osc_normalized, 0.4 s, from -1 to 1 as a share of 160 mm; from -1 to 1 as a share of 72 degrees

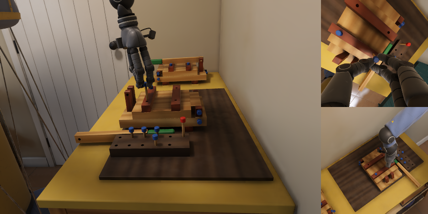R 646 -287 187, 12 -11 -99, 29 -95 14, 0, tips 0 -11 175, 15 17 179, -15 0 173. Base. Camera 605 -980 394, 12 91 -40, 98 -17 -8

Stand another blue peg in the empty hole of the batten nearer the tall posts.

[-0.009, -0.006, -0.049, 0.004, 0.007, 0.000, 1.00, 0.000, 0.000, 0.000, 0.000, -0.007, -0.006, 0.000, 0.000, 0.000, 0.000, 0.000, 0.000]
